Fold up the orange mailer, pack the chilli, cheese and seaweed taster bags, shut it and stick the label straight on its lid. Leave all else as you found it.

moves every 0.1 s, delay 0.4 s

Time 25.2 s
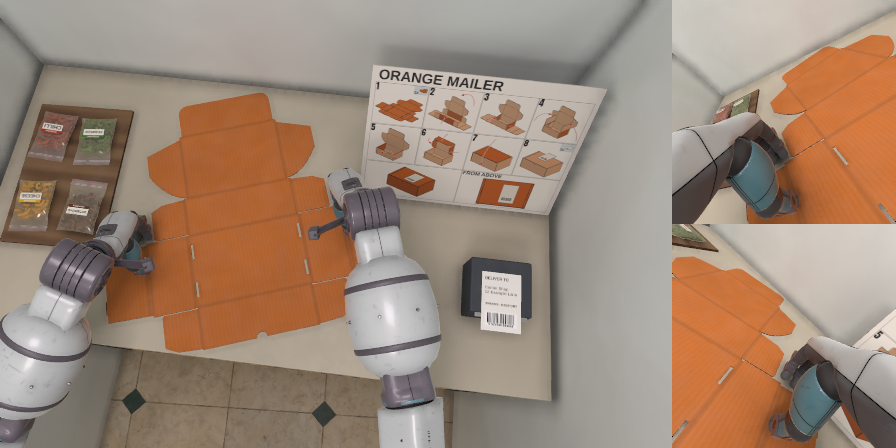C572 R504746337503599489479511597058t521520653i530602655m506596654e530695207 L399749314503599489522488403055t521480653i530404655m506404654e350726198

R501502499 L501501498
Ri500499500
R501502499
hold
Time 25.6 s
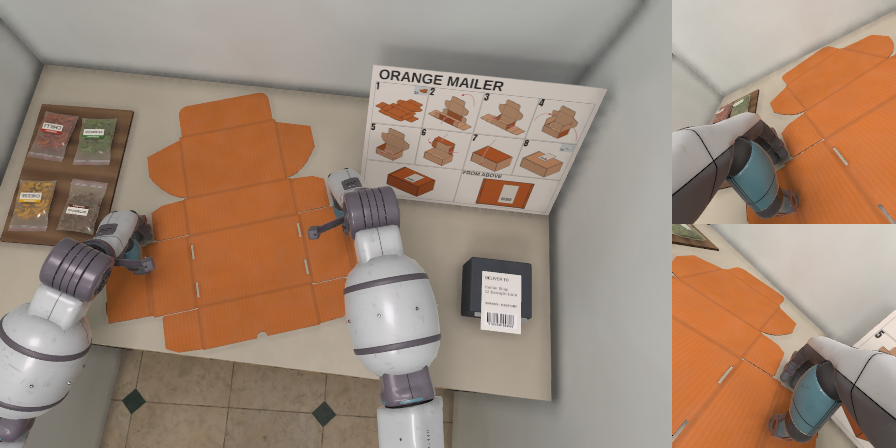C572 R504746337503599488479512597055t521520653i530596654m506596654e529694207 L399749314503599489522488403055t521480653i530404655m506404654e350726198

hold
B497500500
B486500500
B471501500
B457501500
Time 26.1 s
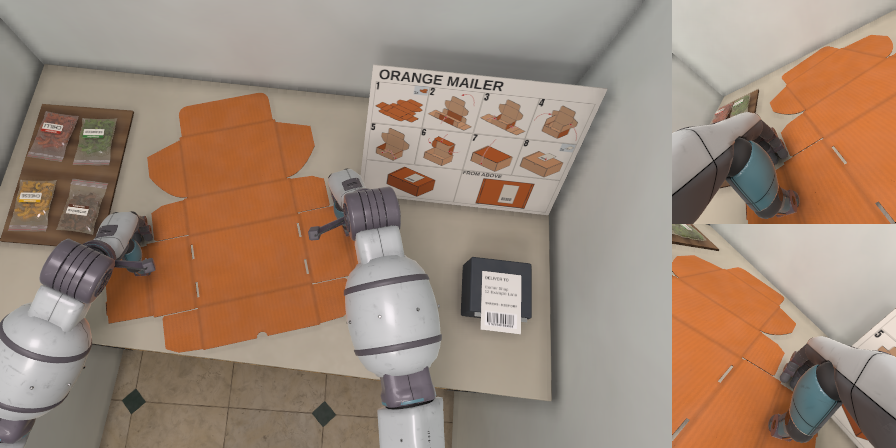C572 R505746337503599488479512597055t521520653i530596654m506596654e530695207 L399749313503599489522488403055t521480653i530404655m506404654e350726198

B448501500
Ri500497501 Li500503500 B446501500
B451501500
Ri500498500 B462501500
